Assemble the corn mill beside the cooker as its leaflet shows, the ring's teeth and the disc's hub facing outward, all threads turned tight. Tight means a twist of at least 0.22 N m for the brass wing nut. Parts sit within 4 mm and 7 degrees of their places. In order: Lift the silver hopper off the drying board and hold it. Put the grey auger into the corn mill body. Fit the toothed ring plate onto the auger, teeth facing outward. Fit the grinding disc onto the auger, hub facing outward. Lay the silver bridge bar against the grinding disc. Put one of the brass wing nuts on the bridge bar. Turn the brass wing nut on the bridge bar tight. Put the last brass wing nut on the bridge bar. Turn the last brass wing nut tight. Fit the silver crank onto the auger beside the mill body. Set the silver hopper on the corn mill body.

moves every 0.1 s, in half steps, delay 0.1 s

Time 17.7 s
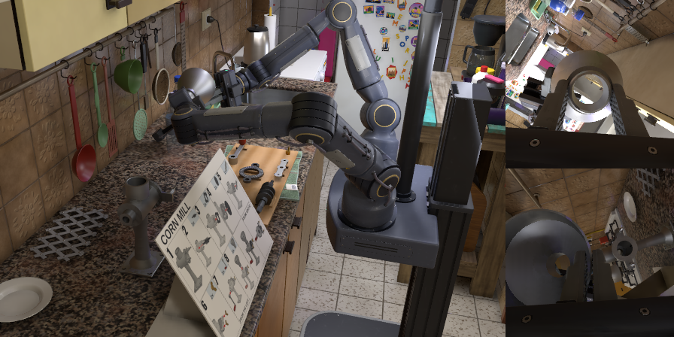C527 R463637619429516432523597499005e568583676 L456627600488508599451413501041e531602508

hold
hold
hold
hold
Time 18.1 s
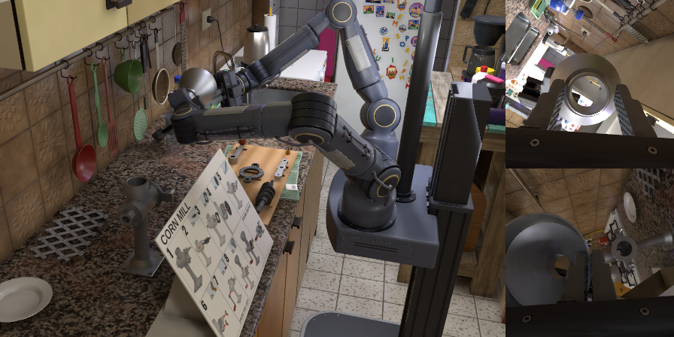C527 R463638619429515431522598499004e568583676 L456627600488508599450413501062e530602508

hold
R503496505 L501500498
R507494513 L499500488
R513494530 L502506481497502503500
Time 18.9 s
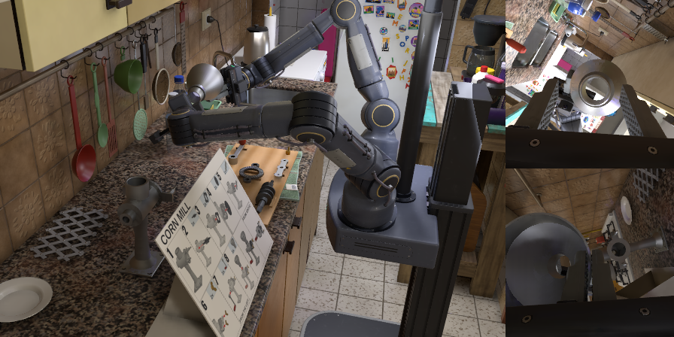C527 R470638635431516430517598505004e574582681 L460634597499523597461410521062e531600509

R551518609519492512500 L574566542452550538500
R551520611523492511500 L576568542452554538500
R553518611525494509500 L575568540451558534500
R553520611529496508500 L574564534452562532500
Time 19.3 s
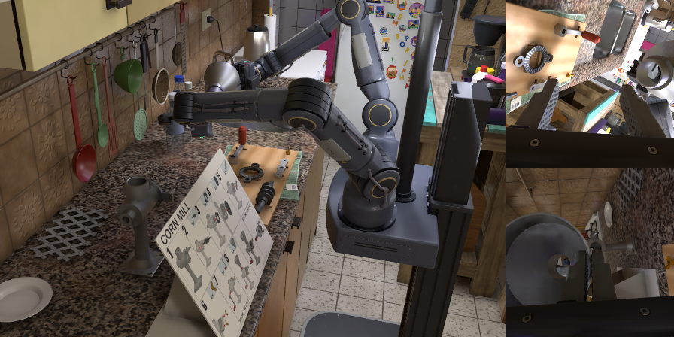C527 R480642659433522429509597522004e581582686 L476649606523558578502420559062e527597519

R551520611530496505500 L568562527454562530500
R550522614533498502500 L568564517453564526500
R549520612537500499500 L565564507450564522500
R550522614539500499500 L563564495449564520500
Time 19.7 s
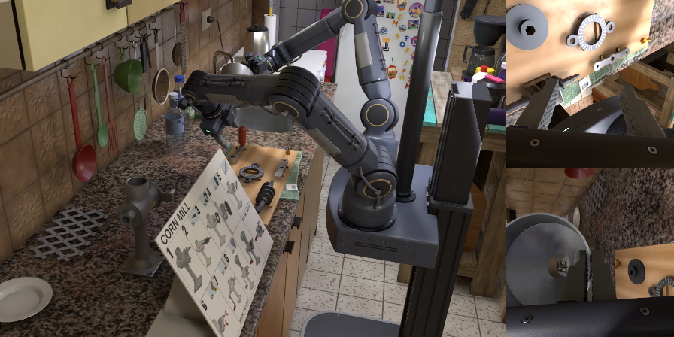C527 R491647683434538436506588546004e587582688 L490663610538585536548448571062e521596533

R549522612538502497500 L557560489448562516500
R550522614542504494500 L554558485448562514500
R550522614543504492500 L548552487447560512500e475516586
R551522613543504490500 L546548485447560509500
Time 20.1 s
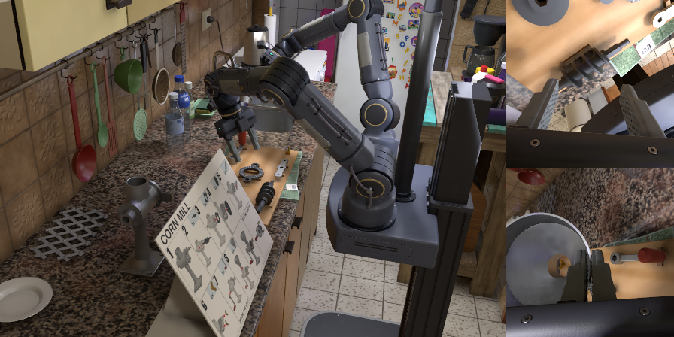C527 R501653708435559452510570571004e590581689 L501676608532593484582481554062e517597551

R550522614544504487500 L542546488446562507500
R552520615546504487500e496500499 L539542491444562507500
R552520615548506487500 L536538496444560507500
R549518612548506485500 L531534501446558505500e524528626
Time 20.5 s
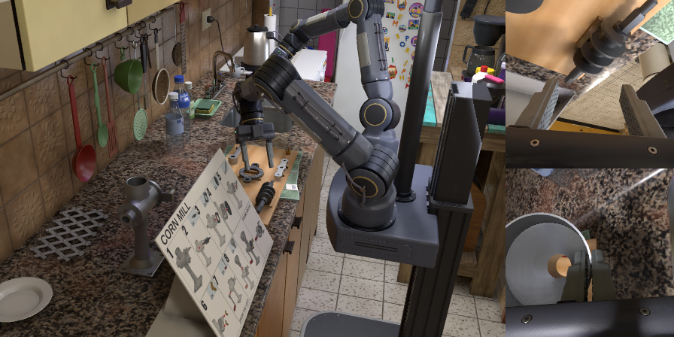C527 R512658734440577478518540590004e590581689 L509685606509577437599500515062e515603574

R549516610545504483500 L528530504448556504500e550518634
R543514595540504486500 L524522507456548504500e564512621
R530508565529504491500 L517514504470532503500e555508584
R516504533517502494500 L510508500482518502500e536506547
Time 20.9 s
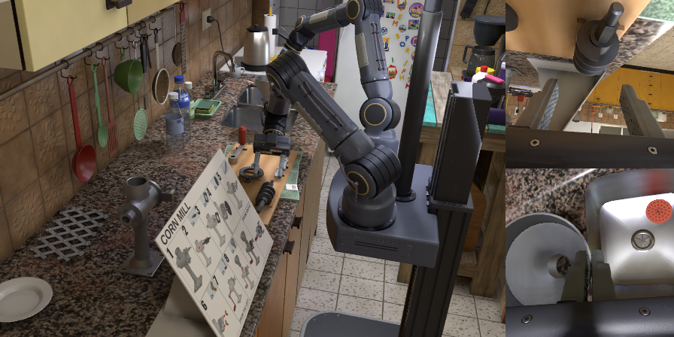C527 R521661755449586503524511596004e589582689 L514690608482553417598502480062e526606599

R507500511 L503504497494508501500e515504521
R502498500
hold
hold
hold
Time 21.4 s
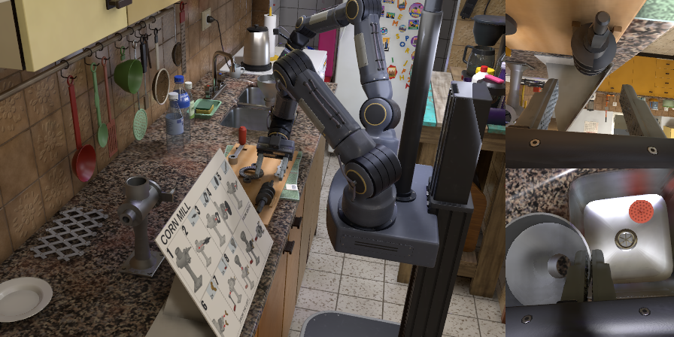C527 R522662756450586506524508597004e588582690 L515691608479550416597501476062e528606601

hold
R501496494 L501500496
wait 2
R501496496
hold
L501500496
L501506494
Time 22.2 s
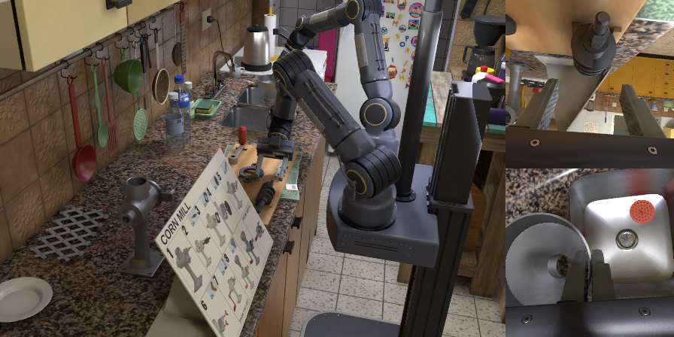C527 R522662756450586506524508597004e589582689 L514691607479550416597501476062e528606601

L500512490500502498500
R501496498 L499524486
L498536482500502498500
L496540484
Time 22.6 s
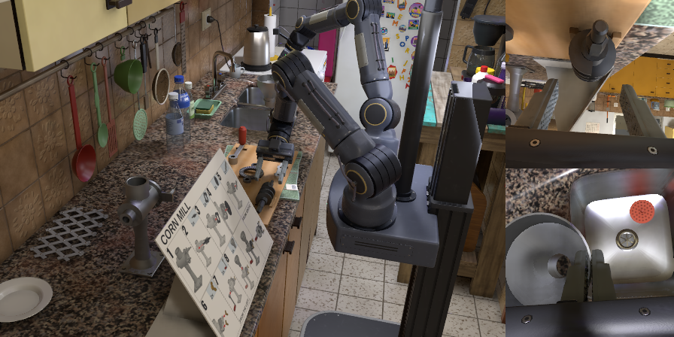C527 R522662756450586506524508597004e589582689 L514695605479550416597500475062e526609602

L499538488500502500500
L500528492
L501518496
L501508498
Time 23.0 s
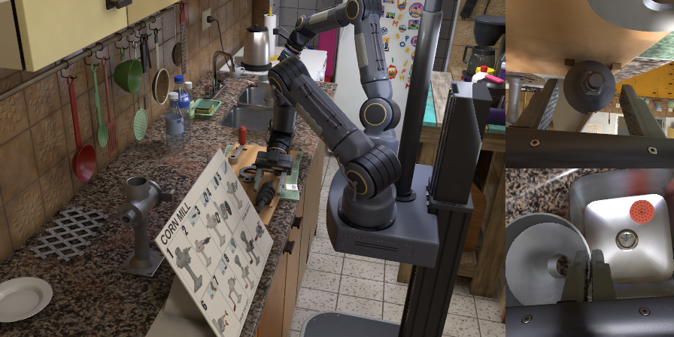C527 R522662756450586506524508597004e589582689 L513702604478550416597500474062e525612603

L501502498
hold
hold
L501498498500500500472
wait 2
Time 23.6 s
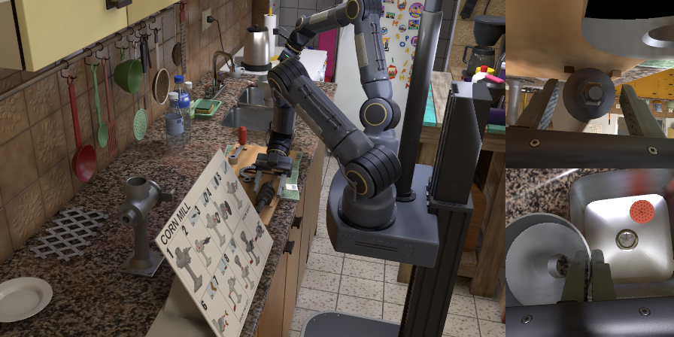C527 R522662756450586506524508597004e589582689 L513703604478550416597500474062e525612604

hold
hold
hold
L501496498
L501490498
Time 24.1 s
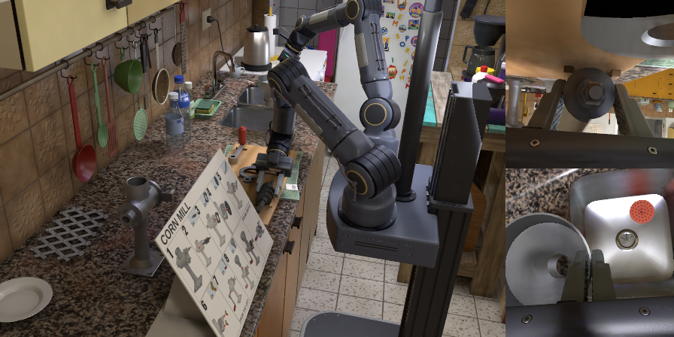C527 R522662756450586506524508597004e589582689 L513703604478550416597500474047e525612604

L500474498
L495452495500502500500
L484430493500508502500
L466414487502514501500
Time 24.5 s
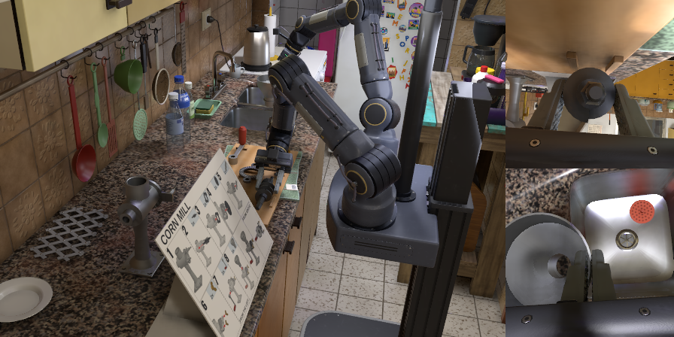C527 R522662756450586506524508597004e589582689 L512697603477551417596500473047e526606599

L448410481502514501500
L426424472500508502500
L409444464
L397460457498498500500
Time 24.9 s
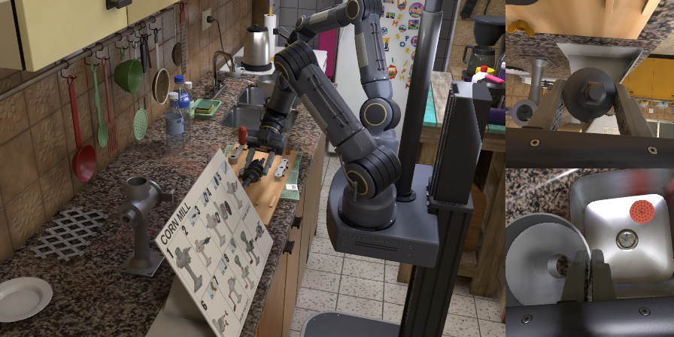C527 R522661756450586506524508597004e589582689 L499680599470552420594501465047e527597587

L390470454498494500500e466510461
L386472453498492500500
L389474454496494501500
L384472453497496503500
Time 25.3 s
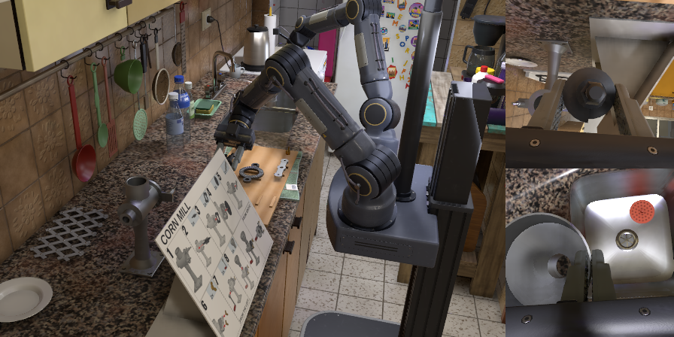C527 R522662756450586506524508597004e589582689 L475674589474552419595500470047e520599579

L388474453497496505500
L396476453497496505500
L410478449497496505500
L438486447
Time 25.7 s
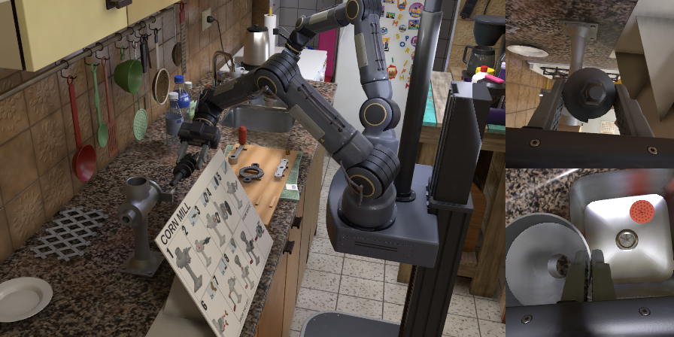C527 R522662756450586506524508597004e589582689 L452669580476551417596501473047e514605577

L462492452499500502500
L481494463
L493496477
hold
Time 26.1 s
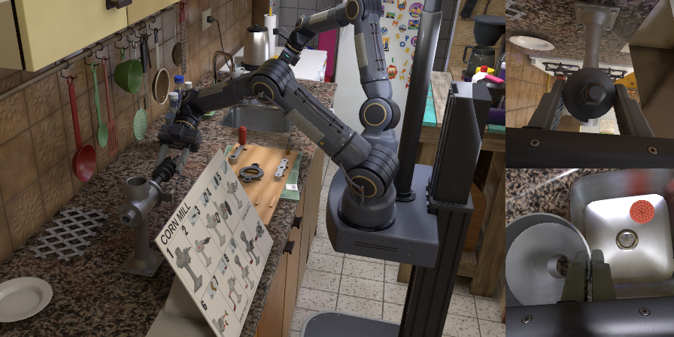C527 R522661756450586506524508597004e589582689 L444668571476550417596502474047e513605573

hold
hold
hold
L500498492
L498498484
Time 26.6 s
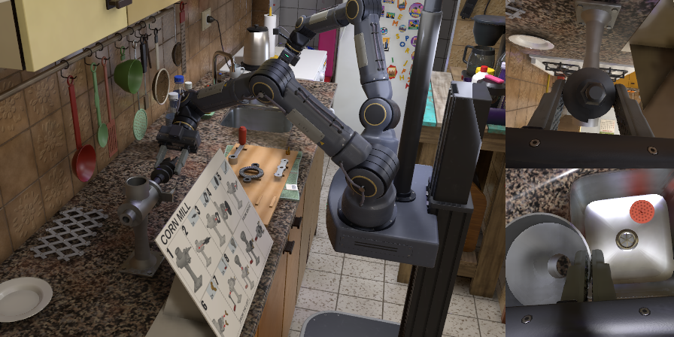C527 R522662756450586506524508597004e589582689 L444668570476550417596502474047e513605573

L498498474
L496498464499500502500
L491498455
L488498451
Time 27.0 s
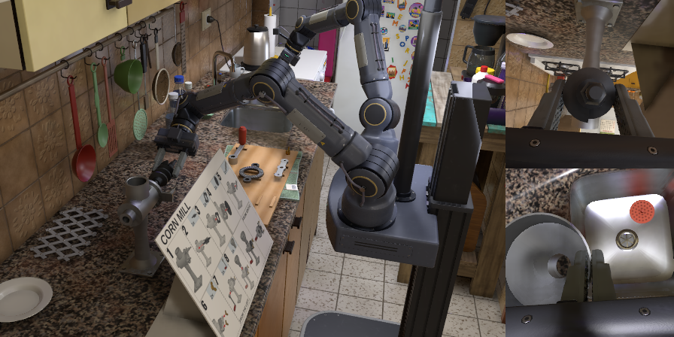C527 R522662756450586506524508597004e589582689 L443668563476550417596503474047e513604569

L489496453e495500472
L492496457
L494496466
L497496478
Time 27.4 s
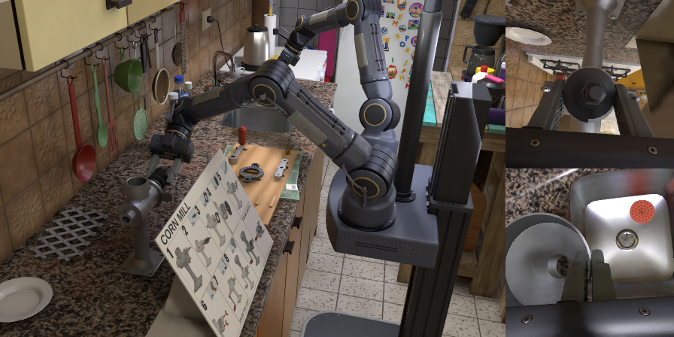C527 R522662756450586506524508597004e589582689 L440668555476550417596503474047e512603564

L500496490
hold
hold
hold
